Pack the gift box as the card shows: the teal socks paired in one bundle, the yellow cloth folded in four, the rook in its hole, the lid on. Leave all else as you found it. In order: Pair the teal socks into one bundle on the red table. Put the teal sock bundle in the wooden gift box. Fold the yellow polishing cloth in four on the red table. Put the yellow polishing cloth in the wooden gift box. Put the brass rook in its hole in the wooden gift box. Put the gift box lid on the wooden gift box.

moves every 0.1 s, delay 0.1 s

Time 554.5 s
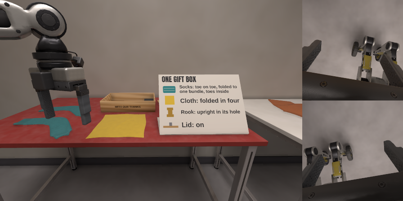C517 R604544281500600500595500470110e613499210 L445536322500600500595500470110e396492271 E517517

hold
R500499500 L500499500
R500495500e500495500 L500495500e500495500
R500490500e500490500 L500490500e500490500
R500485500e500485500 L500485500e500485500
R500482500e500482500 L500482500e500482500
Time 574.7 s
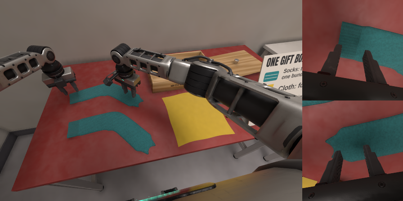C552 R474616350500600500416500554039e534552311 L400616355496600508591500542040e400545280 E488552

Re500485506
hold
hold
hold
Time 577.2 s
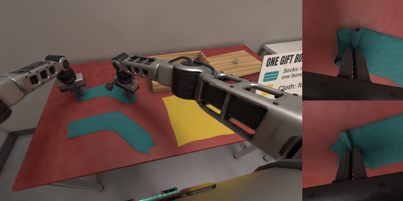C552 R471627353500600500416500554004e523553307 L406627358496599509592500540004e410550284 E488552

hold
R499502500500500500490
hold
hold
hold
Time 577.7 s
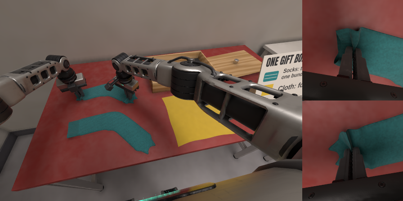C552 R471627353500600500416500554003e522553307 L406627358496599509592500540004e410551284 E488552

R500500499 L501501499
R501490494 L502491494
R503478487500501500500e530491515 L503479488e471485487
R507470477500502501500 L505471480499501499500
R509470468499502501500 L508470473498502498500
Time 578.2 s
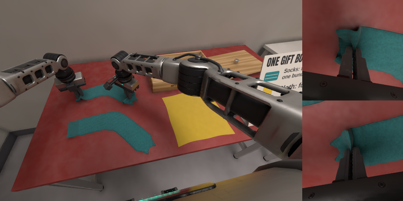C552 R472621349500600501417499555003e534550312 L408621354496599509592500540004e400545279 E488552

R510469464499503500500 L509469470498503498500
R510468461500503500500 L509468468498503498500
R511469458500503500500 L509470465498503498500
R512474456500503500500e522490504 L510474464497503498500
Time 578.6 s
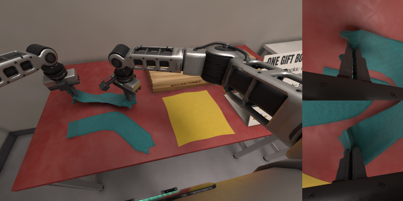C552 R476607333499600501419498558003e548546316 L411607341499600507593499536004e387539269 E488552

R513487455500504501500 L510487463497504498500
R515504454 L509504463497504498500
R515518454499503500500 L507518464497503498500e487503478
R514525456499503500500 L507525466498502498500e490505481
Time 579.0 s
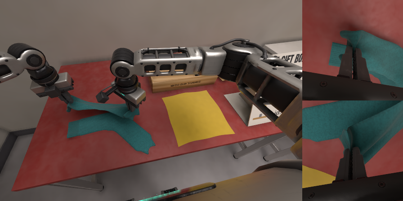C552 R482604313497600502422497562003e556548315 L415605325501600503595498531004e380539259 E488552

R512528462500503500500 L506527470498502498500e493507484
R510528468 L505528475498502499500
R506526478 L505526482
R502524488 L505525488
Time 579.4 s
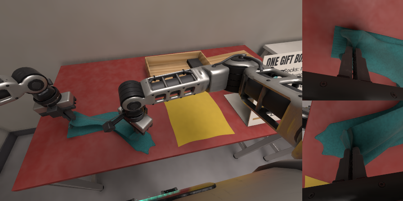C552 R486617298498600502424497565003e558556312 L417617313503600501596497528004e378542254 E488552

R498522497 L505521494
R494519503 L505518499
R496512503 L503512500
R500504499500500501523 L499505500500500499522
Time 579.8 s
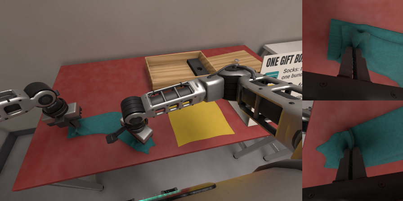C552 R485625297498600502424497565003e556560310 L420625310503600501596497528004e379546254 E488552

R504500497 L495501499
R505500497500501500533 L494500498500500500532
R503503498 L496502498
R501506499500500500500 L499505499
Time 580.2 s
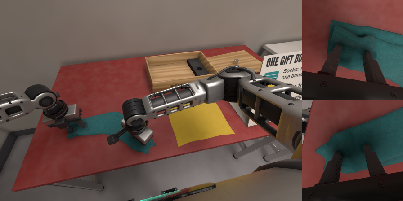C552 R486626296497600502424497565050e558560310 L418626310504600501596496528050e378546253 E488552

R499505501 L501506500
R497503503500500500490 L504505501500500500490
R495503504500500500490 L506505502500500500490
R494503505500500500490 L507504502500500499490
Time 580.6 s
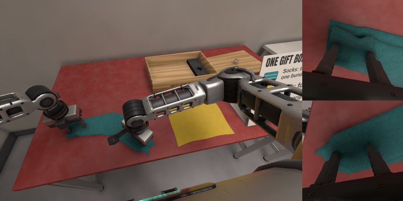C552 R486627296497600502424497565041e557561310 L418627311503600501596497529040e379546255 E488552

R494503505500500500490 L507504501500501499490
R495503505501500501490 L507504501499501499490
R496503505501500501490 L507504501499500499490
R496503504500500500490 L506504501500500499490
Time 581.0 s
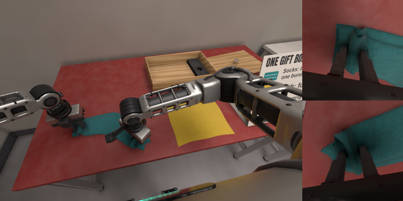C552 R484627298497600502424497565021e555560310 L421626311503600501596497528021e380547256 E488552

R497503503500500500490 L504504501500500499490
R498503502500500500491 L503504500500500499493
R499503502500500500494 L502504500500500500494
hold
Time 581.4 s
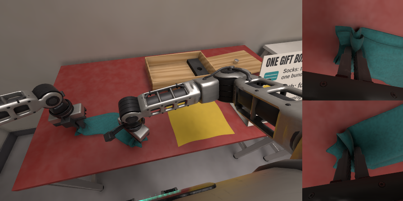C552 R483627299497600502424497565007e554560311 L422626312503600501596496528007e380547256 E488552

hold
hold
L501504499
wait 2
R495492503500498500500 L501504499501500494500
R489481506499495499500 L501504500502500489500
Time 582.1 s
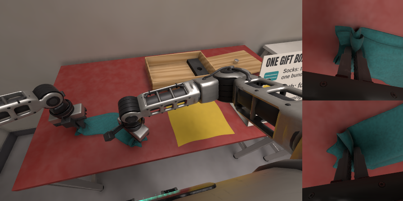C552 R482625299497600501423497564007e553560311 L422626312506600502596494528007e379547255 E488552

R483473509499493498500 L501503499504500485500
R478470510499491498500 L501503499505500482500
R474473512499489499500 L501503499505500481500
R471479514500488499500 L501503499505500481500
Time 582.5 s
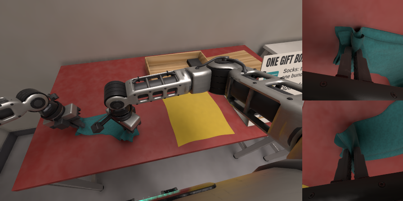C552 R473614304500600500416500553007e544553313 L422626312530595509591469527006e376547247 E488552

R468488516500486500500 L501503499506501481500
R466498516500485500500 L501502499506501481500
R466508516500486500500 L501502499505500484500
R469516515500487500500 L500502499503500488500
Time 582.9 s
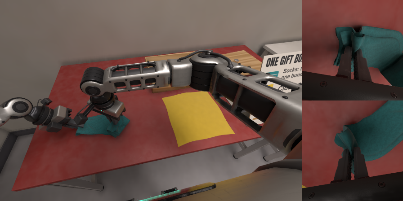C552 R459612311500600499406501535007e530550311 L422625312553583516580445523006e374549240 E488552

R475521512500489501500 L500503499502500493500
R481522510501492501500 L501503500
R486522508501494500500 Le500498503
R489521506501496500500 L501503500499500500500
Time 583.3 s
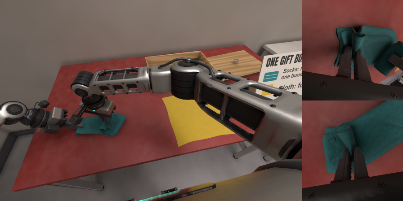C552 R450621315501600499402501522007e520553306 L422625312558580518576439522006e374549239 E488552

R493513503500498501500
R498505501500499501519
hold
hold
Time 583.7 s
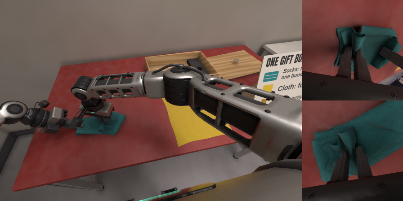C552 R448624316500600499402500519026e518554304 L422625312558580517576440522006e374549240 E488552

hold
R501498500
R501486501500501500500
R505473502500502500506 L502502499500500501500
R520470504500507500500e523484518 L505496500498501504500
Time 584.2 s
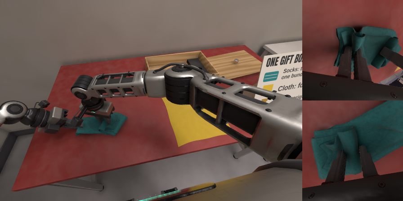C552 R449620316500600500402500520026e520552306 L422625312558580517576440522006e374549239 E488552

R536473508500512500511 L510488501497502509500
R547480511500516500500 L515479502496503513500
R551486512499518500506 L517475503496504515500
R552490512499518499500 L518477504496504517500
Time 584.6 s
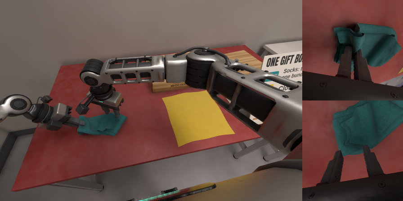C552 R465609319499600500408499539043e540548314 L427618312546588512585453522006e375545245 E488552

R553491512499518499506 L519480503496504517500
R552490511499518500500 L520482504496504517500
R553490511499518500506 L521484504496504517500
R552490512500518499500e548491496 L522488504496504517500
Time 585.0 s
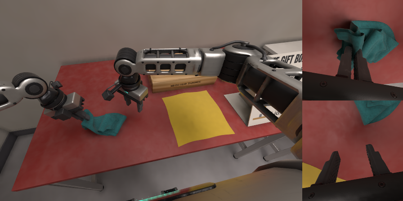C552 R488605324499600500422499562055e563546315 L436610313522597504596477518006e380542258 E488552

R552490512500518499506e547488493 L522492503497504517500
R552489512499518500500e547492488 L521499503497504517500
R552489512500518500506e545491485 L521506504497504517500
R552490511500518499500e543492482 L521511504498504517500
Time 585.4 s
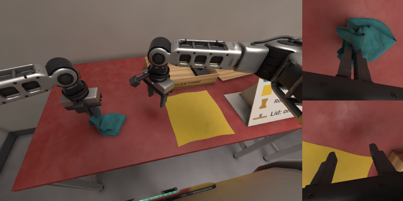C552 R511600329499600500442500581067e583542310 L445607315496600499599504513006e392541274 E488552

R550490511500517499503e538492481 L521512503498505517500
R542492510499514500500e532491482 L521514503498505517500
R531494508499511500500e522494486 L520515503498504517500
R517497504 L517518503499503515500
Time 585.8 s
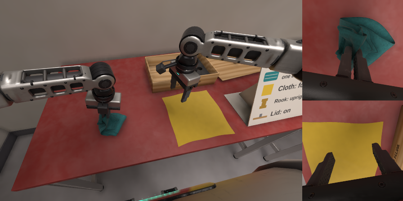C552 R531596333499600500462500593070e597538302 L454613316470596498595530506006e411543287 E488552

L513520502499503513500
R500500500 L510518502500502511500
L509515501500501509500
L505508501500501505500
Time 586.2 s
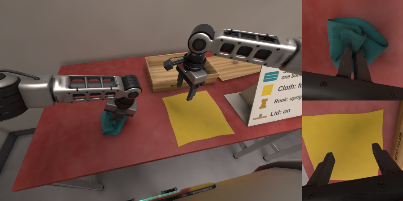C552 R533595334500600499465500594070e598539301 L460621317453588498588547503006e425548291 E488552

L502503500500501501517
hold
hold
hold
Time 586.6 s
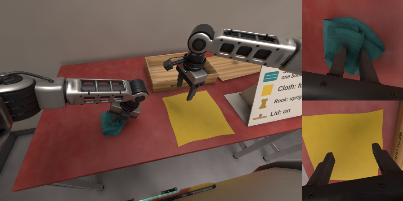C552 R533595334500600499465500594070e598539302 L461622317450587499587550502023e426549291 E488552

R498500499500501500504 L500498500
R486501497500503500500 L504487500e501491503
R473504494500505500505 L505474499500500499500e497484504
R461506491500508500500 L490469497499502495500
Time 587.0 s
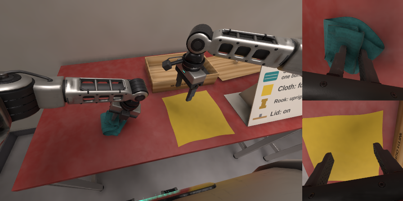C552 R529596333499600499468500595079e594540304 L462618317451587499587549502023e426545292 E488552

R454507488500510500506 L472470494497504491500
R449507487500510500500 L460475491497505488500
R449507488501510500505 L455480490497505487500
R450507488500510500500e456507513 L453482490497506487500
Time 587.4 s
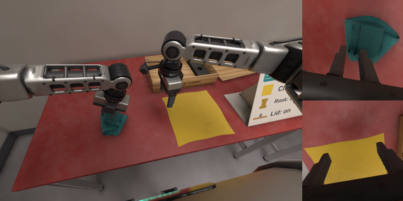C552 R509599328500600500482500598090e577544312 L449606314464593498593536495023e403538283 E488552

R451507488500510500506e455505510 L453483490497507488504
R450507488500510501500 L453485488498508489500
R450507487500510501506 L453489487498509489506
R450507487500510500500 L452492485498511490500
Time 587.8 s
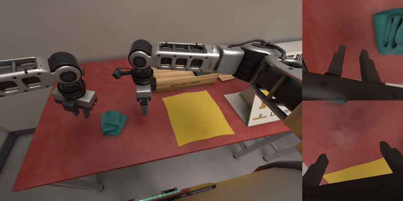C552 R487602323500600499497501600102e556548315 L429599310481598498597518483033e382533263 E488552

R450507488501509500505 L451494484499513491507
R451507488501509501500 L451496483500515492500
R453507488500510501503 L453498482500515493504
R460506490500508500500 L461499485500513494500
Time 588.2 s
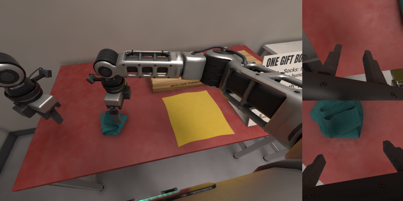C552 R465605318500600500512500599110e535550312 L407597303494600499593505463044e371531240 E488552

R470504493500506500500 L471500489500510495500
R484502497 L484500494500506498500
hold
hold
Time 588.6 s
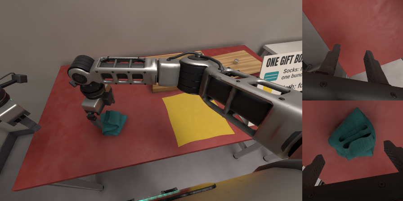C552 R454607316500600500520500598110e526550310 L397597299500600500588500452044e370530233 E488552

hold
R499512500e500503499
R499525500e499508497 Le500497501
R499532500
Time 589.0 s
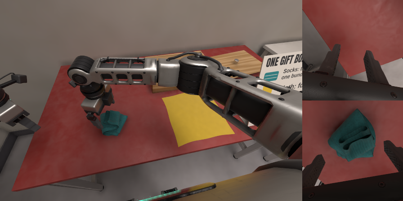C552 R454610316500600500519500598110e526552309 L397596299500600500588500452044e370530233 E488552

R499534500
R500531501
R500525500
R500515500
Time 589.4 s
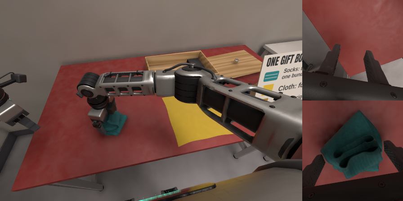C552 R454624316500600499519501598110e524558306 L397596299500600500588500452044e370529233 E488552

R500505500501500501462
R500501500
R500501500500500500460
R500501500500500500490
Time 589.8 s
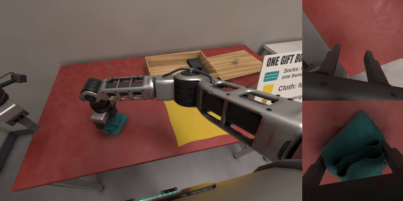C552 R454626316499600500519500598070e525558305 L397596299500600500588500452044e370529233 E488552

R500501500500500500490
R500501501500500500490
R500500500500500500490
R500499500500500500490
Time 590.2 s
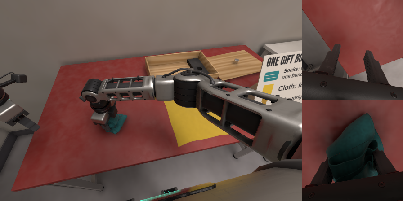C552 R454627316499600500519500598061e525558305 L397596299500600500588500452044e370529233 E488552

R500499500500500500490
R500500500500500500490
R500500500500500500490
R500500500500500500490
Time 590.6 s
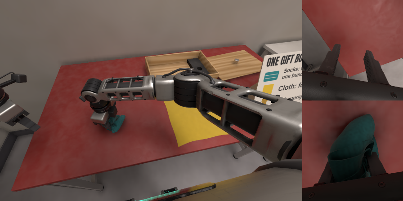C552 R454626316499600500519500598042e525558305 L397596299500600500588500452044e370529233 E488552

R500500500500500500490
R500500500500500500490
R500500500500500500490
R500500501500500500490
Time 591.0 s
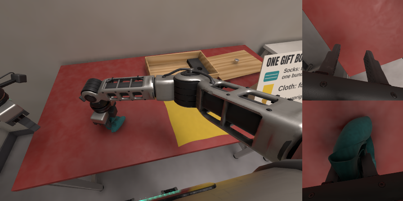C552 R454626316499600500519500598026e525558305 L397596299500600500588500452044e370529233 E488552

R500498501500500500490
R502487503500501500490
R505474506500501500490
R510463513501504501490
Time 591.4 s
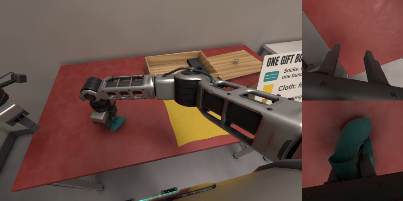C552 R455622317499600500520500598021e526556307 L397596299500600500588500452044e370529233 E488552

R514459520502509502490e519480515
R519461526503513502490e523479515
R522465530503516503500
R524468533503517504500
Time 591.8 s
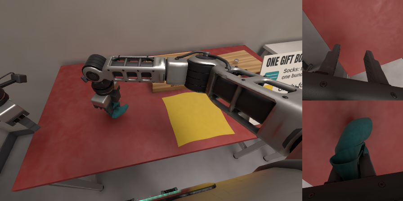C552 R462606326496600504533498594020e536548313 L397596299500600500588500452044e370529233 E488552

R524469533503518503500
R525471534504518503500
R526474535504518504500
R527479537504518504500
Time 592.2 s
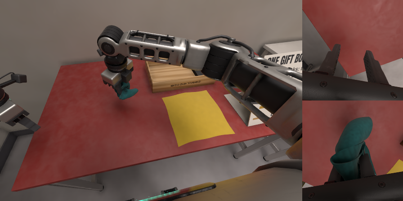C552 R473592341493599511557495582020e548543316 L397596299500600500588500452044e370529233 E488552

R528483540504518503500
R530489542504517503500
R531494543504517504500e518494501
R532498543503517504500e516496500
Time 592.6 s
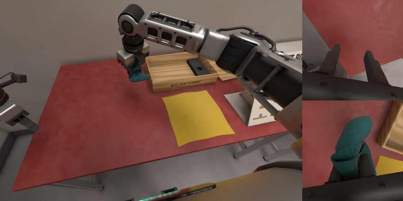C552 R486586358491598518577495564019e556540317 L397596299500600500588500452044e370529233 E488552

R531499543503516504500e512497500
R531500543504516503500e508497500
R531500543504516503500
R530507541504516503500
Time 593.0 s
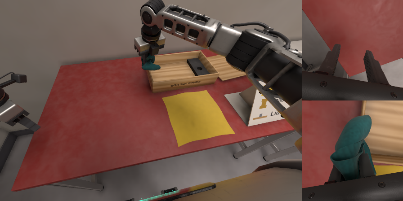C552 R499586377491596525590497543019e559539317 L397596299500600500588500452044e370529233 E488552

R528517538504515503500
R519532527503512503500
R510544514502508502500
R503551505502506501500
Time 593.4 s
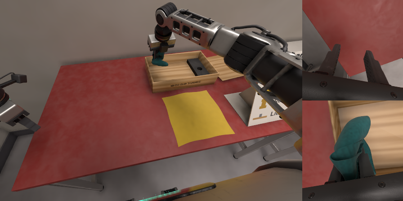C552 R510596391492595530597500525019e557544316 L397596299500600500588500452044e370529233 E488552

R500550501
R499542499501502500500
R499533500
R499527500500501500500
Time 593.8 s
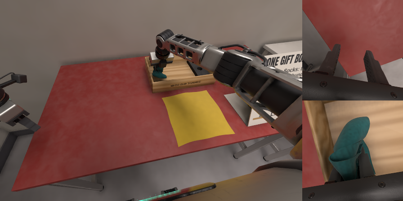C552 R510615391493594532598500520019e552552314 L397596299500600500588500452044e370529233 E488552

R500523499
R500513499
R500504500500500500540
R500500500500501500540
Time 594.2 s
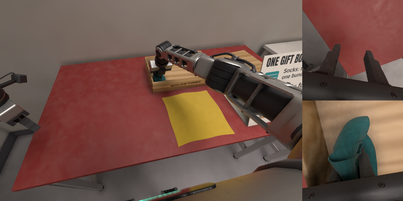C552 R510623391493594532598500520019e549554313 L397596299500600500588500452044e370529233 E488552

R500499500500501500540
R500499500500500500528
hold
hold
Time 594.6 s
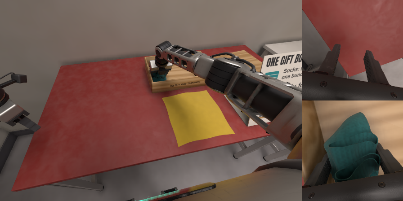C552 R510623391494594532598500520080e549554313 L397596299500600500588500452044e370529233 E488552

hold
hold
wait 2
R501486498e512493503 L514501503500503499500
R501471496e522488504 L530502506500506499500
